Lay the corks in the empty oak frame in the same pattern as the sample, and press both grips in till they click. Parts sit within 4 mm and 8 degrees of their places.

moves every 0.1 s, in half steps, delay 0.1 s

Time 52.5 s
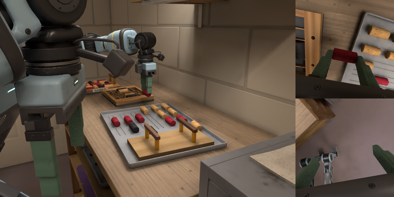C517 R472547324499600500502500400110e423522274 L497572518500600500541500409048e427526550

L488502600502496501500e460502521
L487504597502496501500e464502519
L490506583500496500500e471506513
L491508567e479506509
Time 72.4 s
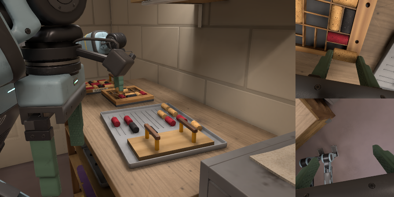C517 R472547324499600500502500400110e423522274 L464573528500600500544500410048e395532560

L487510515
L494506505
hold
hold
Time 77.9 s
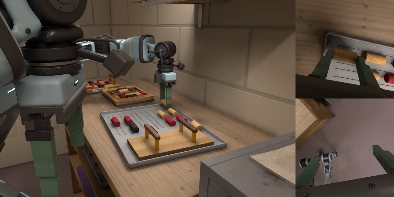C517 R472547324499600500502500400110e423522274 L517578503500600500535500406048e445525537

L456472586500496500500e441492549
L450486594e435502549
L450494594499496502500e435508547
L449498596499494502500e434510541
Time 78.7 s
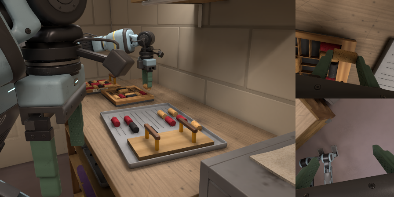C517 R472547324499600500502500400110e423522274 L495572543500600500541500409048e418527554

L451502596501494498500e447510519
L453504589502496501500
L460506577
L468508558500498500500
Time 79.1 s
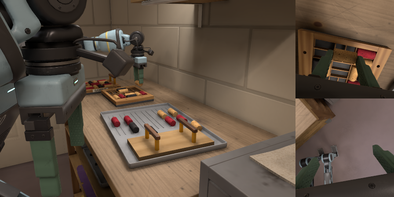C517 R472547324499600500502500400110e423522274 L486573561500600500544500410048e410528557

L479510539
L489510522
L497506508502500501500
hold
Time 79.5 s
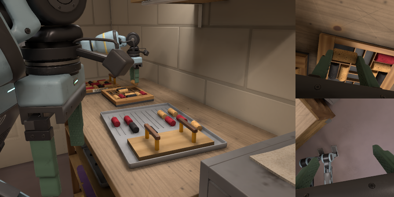C517 R472547324499600500502500400110e423522274 L481575570500600500544499410048e406530558

hold
L500500500
L500502500
L498510499
L497522498
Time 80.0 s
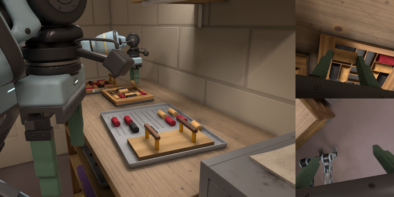C517 R472547324499600500502500400110e423522274 L481575570500600500544500410048e406530558

L498528499
L500530500
L500526500
L500520500
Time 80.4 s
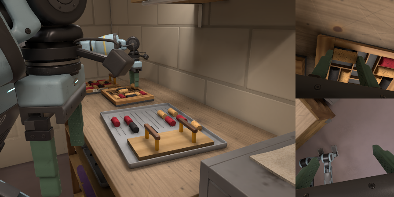C517 R472547324499600500502500400110e423522274 L481581570500600500544500410048e405531558

L500510500
hold
hold
L500500500500500500512
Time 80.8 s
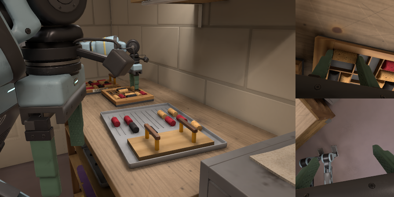C517 R472547324499600500502500400110e423522274 L481583570500600500544500410048e405531559

hold
hold
hold
L500496500
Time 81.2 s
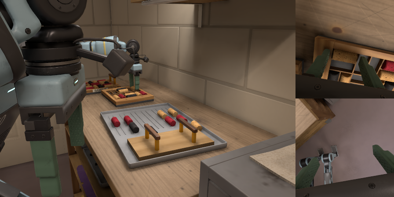C517 R472547324499600500502500400110e423522274 L481583570500600500544500410060e405531559

L499480494
L500462486
L501460454
L501466422500502500500
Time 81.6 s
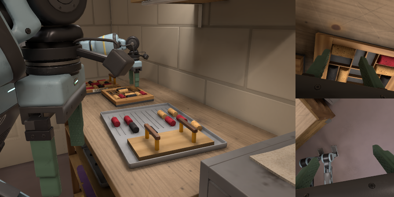C517 R472547324499600500502500400110e423522274 L481578567500600500544500410060e405531559

L501476400
L500488394500502500500
Re499500502 L499496391497504500500e514490498
L500500390497504500500
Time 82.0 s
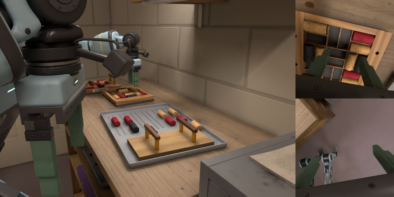C517 R472547324499600500502500400110e423522274 L481574543500600500542500409060e406529558

L500500390
L499502391499502502500
L501500392497504500500
L500500390
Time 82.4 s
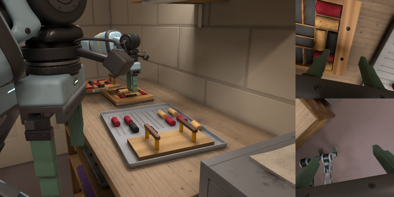C517 R472547324499600500502500400110e423522274 L481574522500600501541501409060e411528557

L500500390500504500500e555486478
L499500391500504500500e563480471
L499500391e566482466
L501500392497502500500e567482462
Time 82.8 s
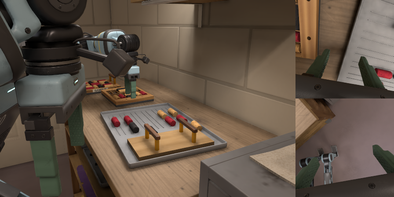C517 R472547324499600500502500400110e423521274 L481574499500600501539501408060e423525552

L501500392497504500500
L500502394
L499506406500502500500
L499508423500502500500
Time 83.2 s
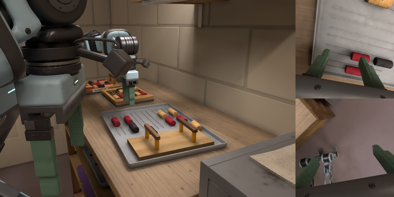C517 R472547324499600500502500400110e423522274 L481574474500600500537500407060e442522540

L500510446
L502512467
L500508486
hold
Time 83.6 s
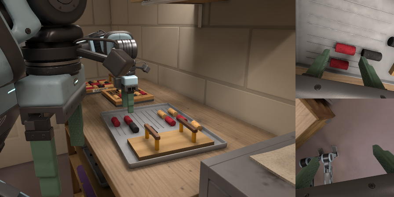C517 R472547324499600500502500400110e423522274 L481576465500600500536500407060e448522535

L500500500
hold
L500504500
L500520500500502500500
L500538503e500514503
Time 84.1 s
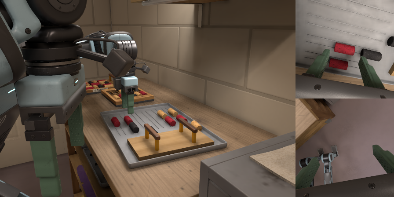C517 R472547324499600500502500400110e423522274 L481578465500600500536500407060e448523535

L500542503500502500500e500512500
Re498498499 L500534500
L500518500
hold
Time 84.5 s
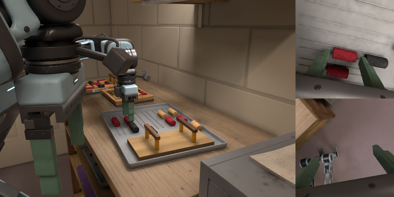C517 R472547324499600500502500400110e423521274 L481585465500600500535500406060e448525535

L501496498
hold
L500500500500500500484
hold
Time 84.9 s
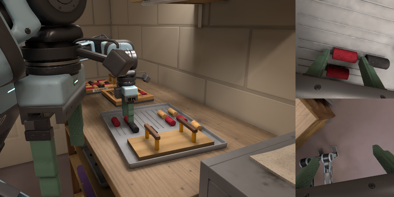C517 R472547324499600500502500400110e423522274 L481585465500600500535500406060e448526535

hold
hold
L500496500
L500480500
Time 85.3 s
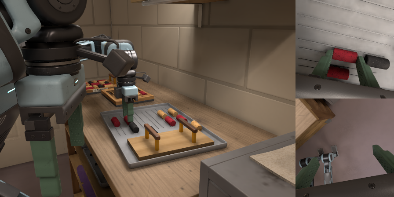C517 R472547324499600500502500400110e423522274 L481585465500600500535500406048e448526535

L500460507e493474503
L498448533
L496446564
L494462587499498502500
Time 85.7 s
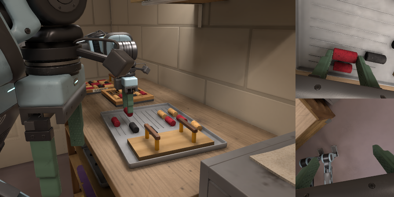C517 R472547324499600500502500400110e423521274 L481576470500600500535500406048e445522537

L496478603500496500500
L495492607
L494498609502496501500
L494500609502496501500e427512536
